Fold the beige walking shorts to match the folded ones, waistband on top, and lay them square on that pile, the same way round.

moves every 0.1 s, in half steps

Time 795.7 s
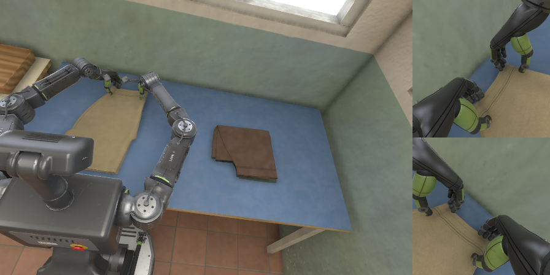C554 R457737473485599501480496598043t515518624i521575625m504576626r488576622l472578609e513691384 L426737473514599497455504411041t515481624i521425625m504425625r488424622l473422609e363696392

R496516498 L499518497
R496518498 L499518497
R496518498 L502516496
R497516496 L502514496
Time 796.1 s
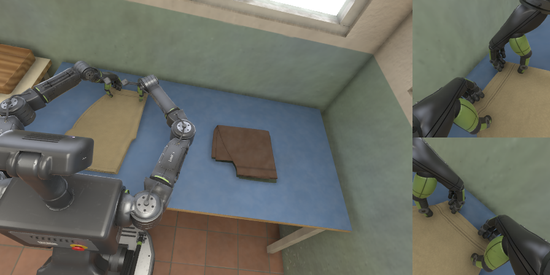C554 R457741473485599501480496598043t515518624i521575625m504576626r488576622l472578609e512693385 L426741473514599497455504411041t515481624i521425625m504425625r488424622l473422609e363699392

R499514497 L499512497
R498510499 L499510497
R498508499 L499508497
L499508497
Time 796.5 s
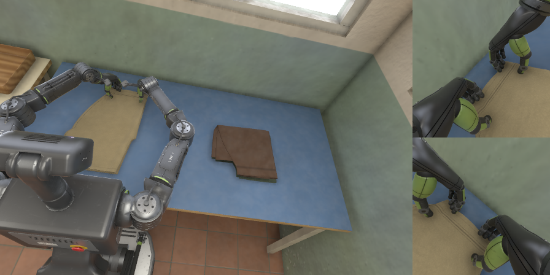C554 R456742473485599501480496598042t514518624i521575625m504575626r488576622l472578609e512694385 L425742473514599498455505411041t515481624i521425625m504425625r488424622l473422609e363700392

hold
Li501500501
Rt501501501 Lt500501501r499499500
R499506497t501505501i500495500m500495500r500495500l500495500 Lt500496501i500504501m500504501r500505500l500504500
R498506495t501505500 L500506496t500496500i500506500
R499504493t501506500i500495500m500494500r500495500l500495500 L501504494t500494499i500507499m500504500r500505500l500504500
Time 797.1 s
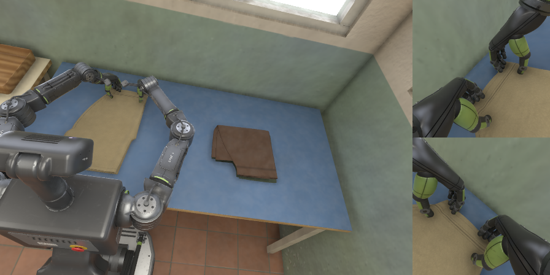C554 R456742473485599501480496598037t514519625i521572626m504572626r488572622l472574609e511694385 L426742473514599498455505411037t515480625i521428626m504427625r488428622l473425609e363700392

R499504493t501506500i500494500m500494500r500495500l500495500 L499506493t500494499i500508499m500505500r500505500l500504500
R499504493i500494500m500494500r500495500l500495500 L500504491m500505500r500505500l500504500
R499504493t501506500i500494500m500494500r500495500l500495500 L498504490i500505500r500505500l500504500
R500506491t501507500i500494500m500494500r500495500l501495500 L498504490t500497500i500505500m500505500r500506500l500505500
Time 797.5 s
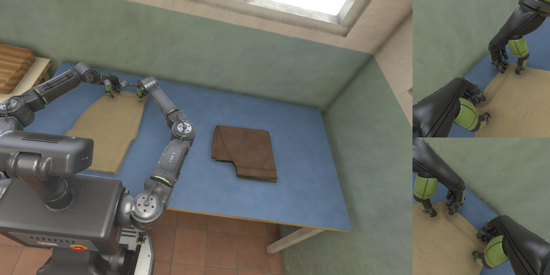C554 R456742472485599501480496598028t514523625i521566626m504566626r488567622l472568609e513694384 L426742472514599498455505411027t515475624i521435625m504431625r488433622l473430609e361700391

R500506491t501507499i500493499m500494499r500495500l501495500 L500504491t500497500i500505500m500505500r500506500l500505500e497496501
R500506491t501508499i500493499m500493499r500495500l500495500 L500504491t500496500i500505500m500505500r500506500l500505500
R500506491t500507499i500493499m500493499r500495500l500495500 L497504492t500496500i500506500m500505500r500506500l500505500
R499504493t500502500r500495500l500495500 L497506492t500496500i500506500m500505500r500506499l500506500
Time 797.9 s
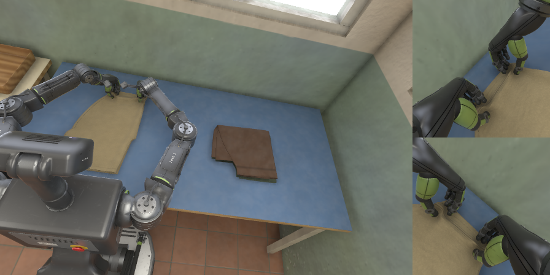C554 R456742470485599501480496598017t515528625i521560626m504561626r488561622l472562609e514694384 L426742471514599498455505411019t515472624i521440626m504435625r487439622l473436609e360699391

R500506491i500494500m500493500r500495500l500495500e502496501 L498506490t500495500i500507500m500505500r500507499l500506500
R500506491i500494499m500493499r500494500l500495500 L498506490t500495500i500507499m500505500r500506499l500506500
R501506489i499493500m500493499r500494500l500495500 L498506490t500495500i500508499m500505500r500505500l500506500
Ri499493499m500497498r500494500l500495500 L498506490t499494500i500508499m500506500r500505500l500506500
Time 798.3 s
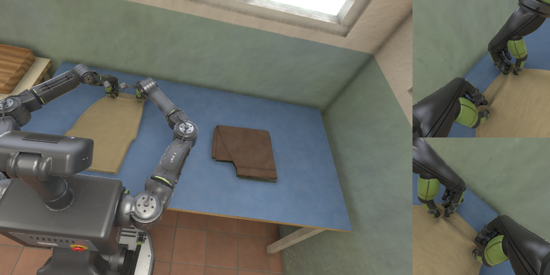C554 R455742469485599502480495598014t515527625i521556626m504557627r488554622l472556609e515693384 L426742470514599498455505411011t516469625i522447626m504439626r487446622l472444610e359699391

R503508490i500492498r500494499l500495500 L498506490t499493499i499507498m500501499r500506500l500506500
R503508490t501512497i500492497m501495498r500494499l500495500 Lt499492499m500500499r500506499l500505500
Rt502528491i499485494m501491497 L498506495t500488497i499506498m500504499
Rt504540482i497479490m501488495 L498506495t502474490i498515494m501509498
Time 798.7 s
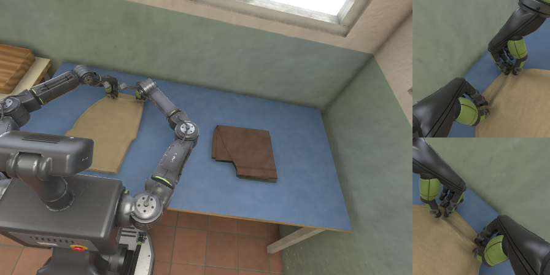C554 R456742468485599502480495598008t516530624i522552626m504555626r487549622l472550609e516693383 L426742469514599498455505411007t515467625i521449626m504441625r487451622l472450610e358699391

Rt505542479i496477488m501487493 Lt505461480i497523489m501513495
R502508496t504541479m500486493 Lt505459477i497526487m501512495
R502508496i496475488m500486493
Rt504541478m501485493
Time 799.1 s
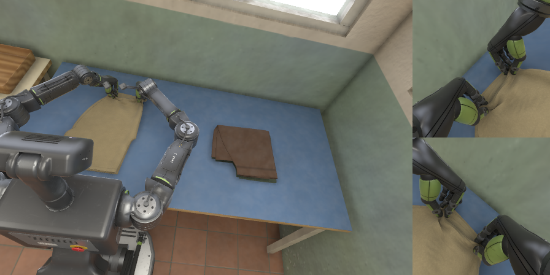C554 R455742468485599502480495598004t516533624i522552626m502553625r487548622l472549609e516693384 L426742469514599498455505411000t515463624i521449626m505446625r487452621l472451610e358699391

Ri496473487 Lt505460478m500510495
Rt504541478m500485493 Lm500511495
Li496527486
Rt504542478
R501504494t504543478 L499500497
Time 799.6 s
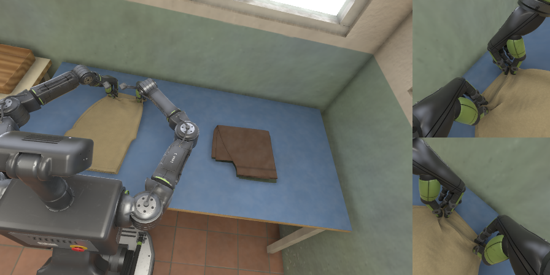C554 R455741468485599502480495598004t517533624i522551626m509552626r487548622l472549609e516693383 L426742469514599498455505411000t515462624i522448626m505446625r487452621l472451610e358699391

R502494492501500498500 L498490495500498500500
R503482490i496474487 L498478490502498501500t505460477
R501468489503500499500m496485493 L498466490504498500500m500511494
R501458489 L501458489
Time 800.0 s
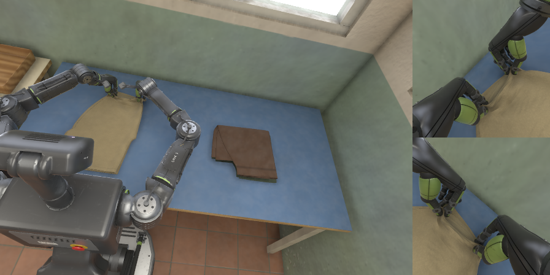C554 R456738467486599503480494598003t517534625i522551626m509552626r487548622l472549609e518691383 L425738468514599499456506410000t515462624i522449626m505446625r487453621l472451610e356697390

R500458487504502502500t504543477 L499458488503498499500
R499460488504502502500 L499460488503498499500
R500460491503500499500 L500460491504498500500
R500464491503500499500 L499464493
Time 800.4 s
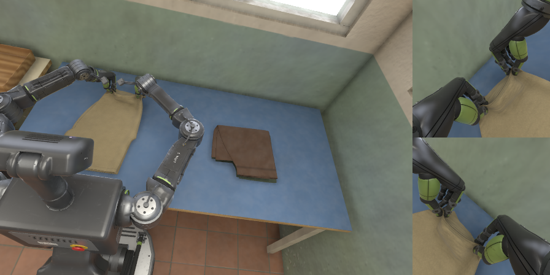C554 R455730465486599505481492598003t516533625i521550626m508552627r487548622l472549609e520687382 L425729466515599502457508410000t515462624i522449626m504447625r487453621l472451610e354694390

R499470493 L499472493502498501500
R500482496 L501482494
hold
hold
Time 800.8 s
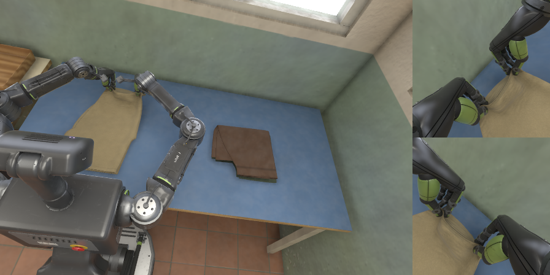C554 R455726465486599506481491598003t516533625i521550626m508552627r487548622l472549609e520685382 L425726465514599503458509410000t515462624i522449626m504447625r487453621l472451610e353692390

hold
R500510500 L499510502
R501522503 L500522504498500499500e509506504
R502532505497500501500 L501532507496500500500e512508504
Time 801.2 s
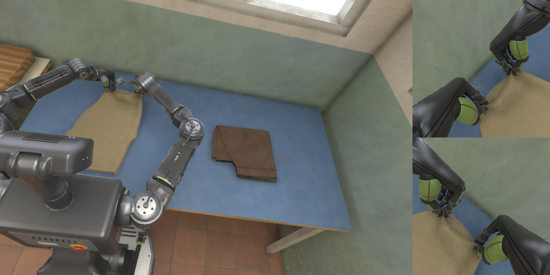C554 R455729465486599506481491598003t516533625i521550626m508552627r487548622l472549609e520686382 L425729466515599502458508409000t515462624i522449626m504447625r487453621l472451610e354693390

R500538509496500500500 L500536509
R500542509496500500500 L500540509497500501500
R501540507496500500500 L500538509496500500500
R501534507 L501532507
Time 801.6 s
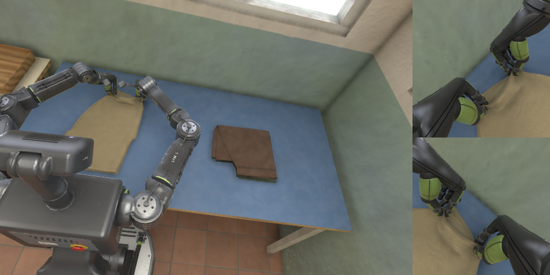C554 R455738468485599502481495598003t516533625i521550626m508552627r487548622l472549609e517691383 L426738468514599499458505409000t515462624i522449626m504447625r487453621l472451610e357697390

R502524505 L502524505497500501500
R502512501500500500500 L499512502
R501504498
hold
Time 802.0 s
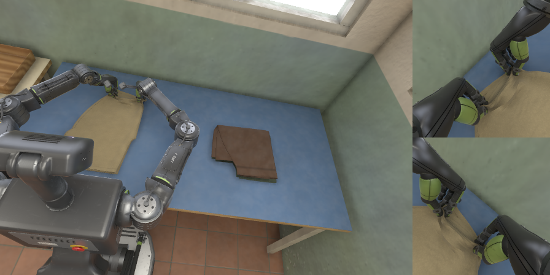C554 R455741468485599502481495598003t516533625i521550626m508552627r488547622l472549609e516692383 L426740469514599498458504409000t515462624i522449626m504447625r487453621l472451610e358698391

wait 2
L501500498t506461478
Lt504471485i497517492m500503497r499493502l498494501
Lt501500499i499489502m500486501r498478503l497479503
Lt500527501i499473501m500474501r499467501l498468501
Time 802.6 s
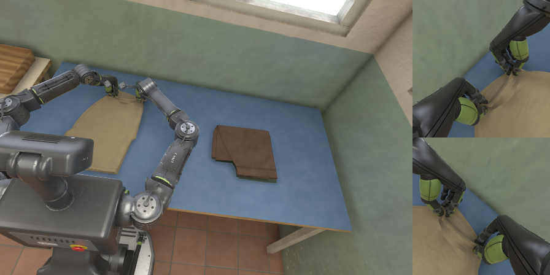C554 R455741468485599502481495598003t516533625i521550626m508552627r488547622l472549609e516692383 L426741469514599498458504409005t515460623i522443627m504439625r485438624l469437612e358698391

Lt501535501i499467498m500471500r500470499l502470499
Lt500532500i499473497r502482498l504484498
Lt500514499i500487498m500490499r502491498l502490498
Lt499503500m500496500l501495498
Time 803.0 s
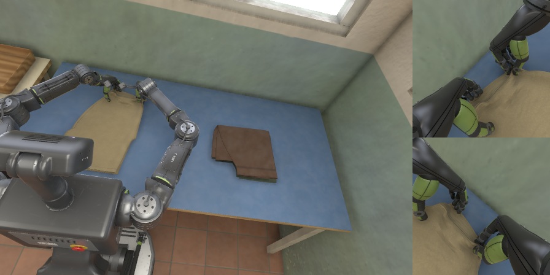C554 R455741468485599502481495598003t516533625i521550626m508552627r488547622l472549609e516692383 L426741469514599498458504409067t515495624i521412625m504414625r487414622l472413610e358698391

hold
L500496500t500499500r500499500
L500496504i500501500
L501496507500498500500
L501496507
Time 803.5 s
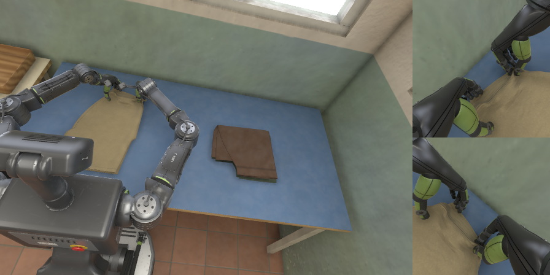C554 R455741468485599502481495598003t516533625i521550626m508552627r488547622l472549609e516692383 L425741470514599498459504409066t515494624i521413625m504413625r488412621l473413610e359698391

L500498504
L500498504
L499498506500498500500
L499496506
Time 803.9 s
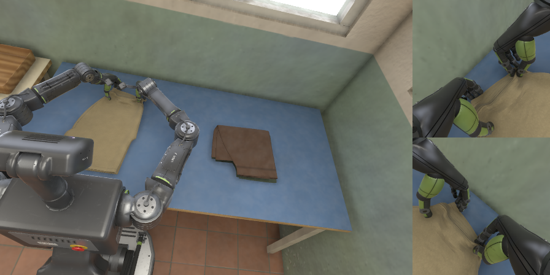C554 R455741468485599502481495598003t516533625i521550626m508552627r488547622l472549609e516692383 L425741472514599498459504409066t515494624i521413625m504413625r488412621l473413610e361698392

L499496506500498500500
L500498504
L500498504502498501500
L499496506
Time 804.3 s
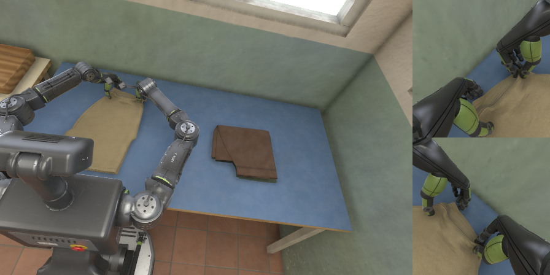C554 R455741468485599502481495598003t516533625i521550626m508552627r488547622l472549609e516692383 L425740473514599498461504408066t515494624i521413625m504413625r487412621l473413610e362698392

L500494504500498500500
L500490504
L498488504500498500500
L499490502500496500500
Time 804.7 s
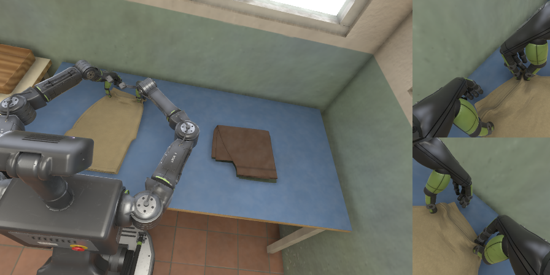C554 R455741468485599502481495598003t516533625i521550626m508552627r488547622l472549609e516692383 L425739475514599498462504408066t515494624i521413625m504413625r487412621l473413610e364697392

L499490502
L499490502500498500500
L501488503
L501488503502498501500
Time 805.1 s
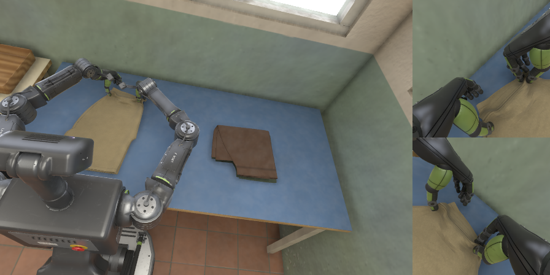C554 R455741468485599502481495598003t516533625i521550626m508552627r488547622l472549609e516692383 L425737476514599498464503407066t515494624i521413625m504413625r487412621l473413610e365696392

hold
hold
hold
L498500495t500498500i500501500r500504500l499501499
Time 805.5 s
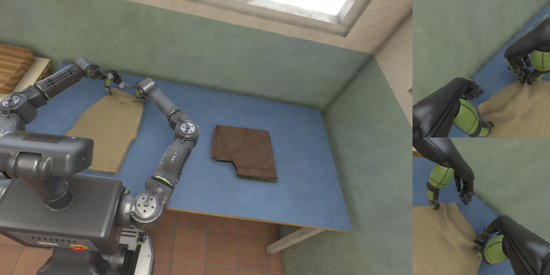C554 R455741468485599502481495598003t516533625i521550626m508552627r488547622l472549609e516692383 L425736476514599499464504407066t515494624i521413625m504413625r487412621l473413610e365696393

L499500488t500488500i500506500m500503500l499501499
L499504484501500503500t500496500i500504500m500504500l499499499
L500508482t501488500i500507500m500504500l499497498
L499510484501500503500t500503500i500499500m500502500
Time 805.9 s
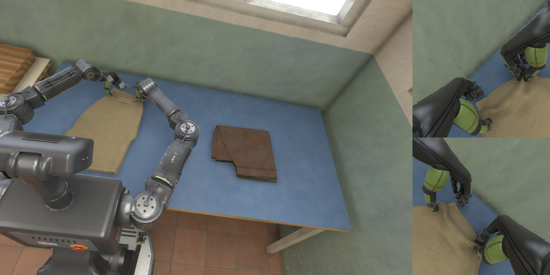C554 R455741468485599502481495598003t516533625i521550626m508552627r488547622l472549609e516692383 L425738473513599499464504407054t515486624i521418625m504416625r488416621l473417611e362696392

L499512488501500503500i500499500
L499516493
L500518496i500499500
L501514498e504500502
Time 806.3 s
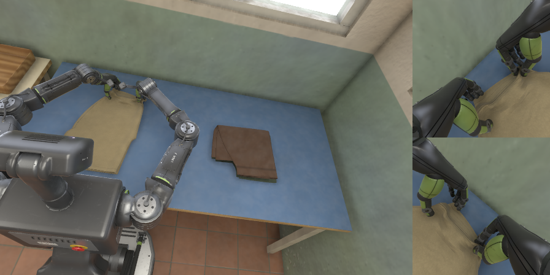C554 R455741468485599502481495598003t516533625i521550626m508552627r488547622l472549609e516692383 L424741472511599500464504407057t515489624i521417625m504417625r488416621l473417611e360698391

L501510498
hold
hold
L500504496t500495500i500505500m500505500r500505500
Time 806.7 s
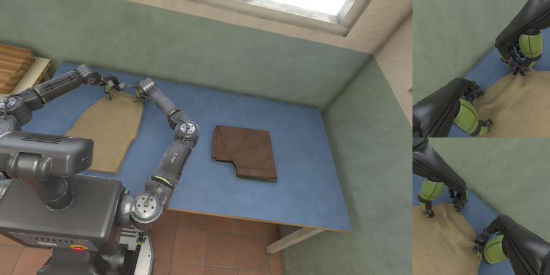C554 R455741468485599502481495598003t516533625i521550626m508552627r488547622l472549609e516693383 L425742472511599500464504407057t515489624i521417625m504417625r488416621l473417611e361697392

L499504493
L498504490t501495500i500505500m500505500r500505500
L500504491t501495500i500505500m500505500r500505500
L499504493i500505500m500505500r500505500
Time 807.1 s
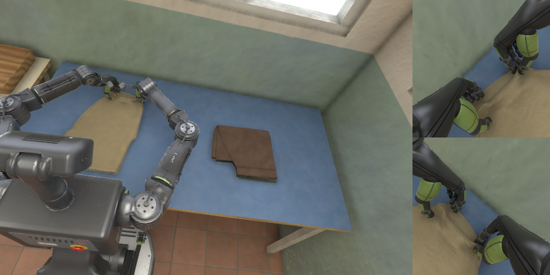C554 R455741468485599502481495598003t516533625i521550626m508552627r488547622l472549609e516693383 L424742471511599500464504407045t514484624i521424625m504424625r488423622l473417611e359697391

L502504492t501496500i500505500m500505500r500505500
L502504492t501496500i500505500m500505500r500505500l499492498
L500504491i500505500m500505500r500505500
L500504491t501497500i500505500m500505500r500505500l500494498
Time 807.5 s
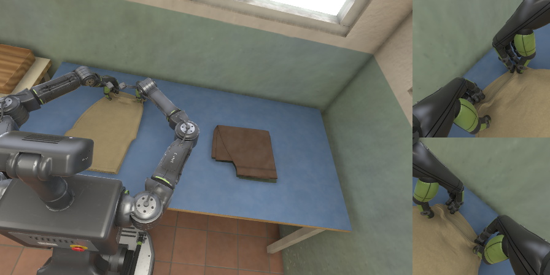C554 R455741468485599502481495598003t516533625i521550626m508552627r488547622l472549609e516693383 L424742470511599500464504407036t514480624i521430625m504429625r488429622l472410609e358698391

L500504491t501497501i500505500m500505500r500505500
L500504491t501502501i500505500m500505500r500505500
L502504492i500505500m500505500r500505500
L502504492i500506500m500505500r500505500
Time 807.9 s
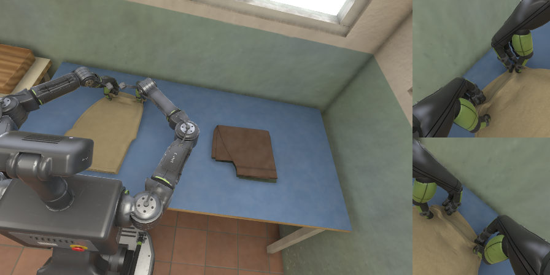C554 R455741468485599502481495598003t516533625i521550626m508552627r488547622l472549609e516693383 L424742468511599500464504407029t514478624i521435626m504435626r488436622l473410609e357698391

L501504489i500506500m500505500r500505500
L501504489i500506500m500506500r500505500
L500504491i500507500m500506500r500505500
L498504490i500507499m500506499r500505500
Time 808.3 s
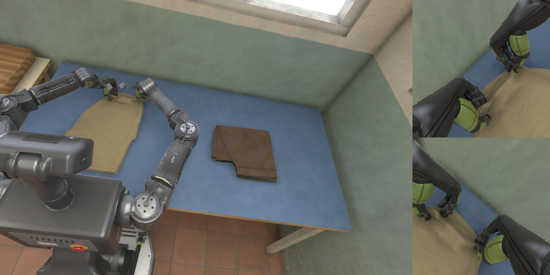C554 R455741468485599502481495598003t516533625i521550626m508552627r488547622l472549609e516693383 L424742467511599500464504407022t515479624i521442626m504442626r488442622l473410609e356698390

L498504490i500508499m500506499r500505500
L498504490i500507499m500506500r500505500
L500504491i500506500r500505500
Li500506499m500505500r500505500
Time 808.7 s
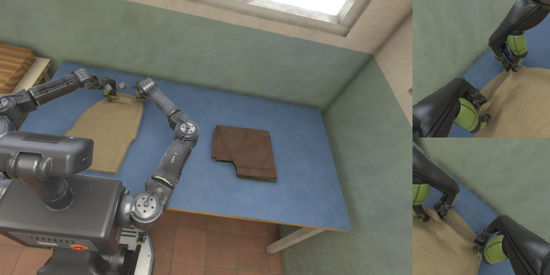C554 R455741468485599502481495598003t516533625i521550626m508552627r488547622l472549609e516693383 L424742466511599500464504407016t515479624i522448626m504448626r488448622l473410609e355698390

Li500506499m500506500r500505500
Lt501491499i499505498m500503499r500504500l500502501
Lt502474493i498513494m501506496l500503501
Lt504460485i497518491m501509494
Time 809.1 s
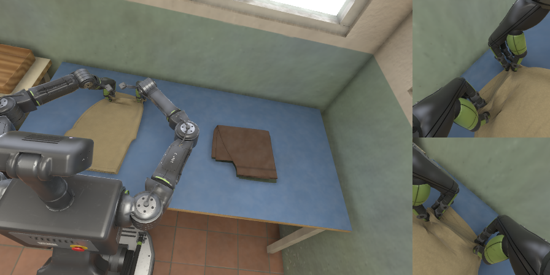C554 R455741468485599502481495598003t516533625i521550626m508552627r488547622l472549609e516693383 L424742466511599500464504407002t516472623i522456623m504453624r488453622l472412610e355698390

Lt504460482i497518490m501511494
Ll500501500
Lt504462482i497520489m501510495
Lt504461482
Lt504462483i497520489l500501500
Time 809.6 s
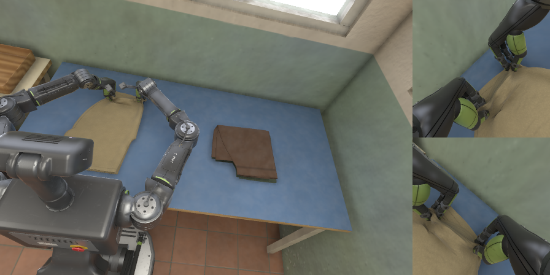C554 R455741468485599502481495598003t516533625i521550626m508552627r488547622l472549609e516693383 L424742466511599500464504407000t516469623i521454624m504454624r488453622l473414610e355698390

Lt502474490i499508495m500499498r499492501
Lt500500499i500485502m500479502r499479502
Lt499519501i500468501m500467502r499471500
Lt499525502m501473501r500471500l500499499
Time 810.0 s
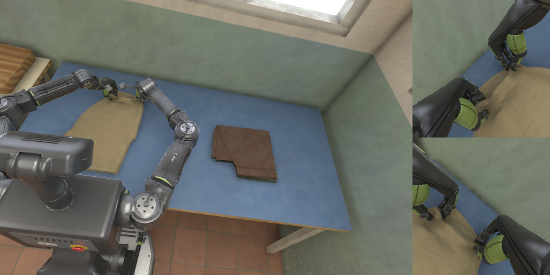C554 R455741468485599502481495598003t516533625i521550626m508552627r488547622l472549609e516693383 L424742466511599500464504407027t515474624i521432626m504431626r487429623l472414610e355698390

Lt499526501i499473498m501480499r500485499
Lt500520499i500488498m501484497r501493499l500501500
Lt500515499i500497500m500488498
Lt500511499m500498500
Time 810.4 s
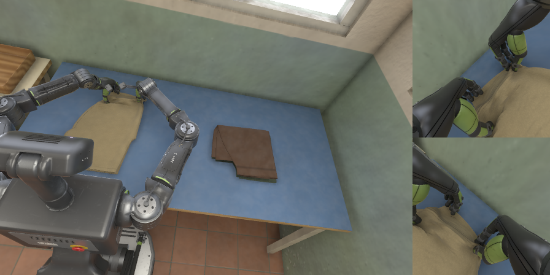C554 R455741468485599502481495598003t516533625i521550626m508552627r488547622l472549609e516693383 L424742466511599500464504407065t515494624i521416625m505411624r487418622l472415609e355698390

Lt500495501i500504501r500503500l500504500
Lt501476499i500510500m500508501
Lt502461493i500517497m500511499
Lt503458489i500519497m500512499r500502500l500501500
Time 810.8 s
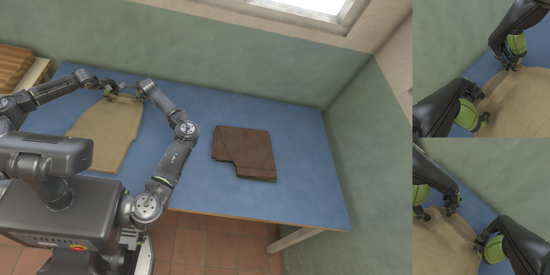C554 R455741468485599502481495598003t516533625i521550626m508552627r488547622l472549609e516693383 L424743466511599500464504407026t516466621i521430624m505421624r487421622l472419609e355698390

L500500500502502501500t502475492i500515497m500512499r500508500l500507500
L500494500499504502500t500496500i500507499m500509500r500511500l500511500
L500492500498504504500t499509505i500502501r500511500l500511500
L499492502498504504500t499510505i500501501m499503501r500509500l500509500
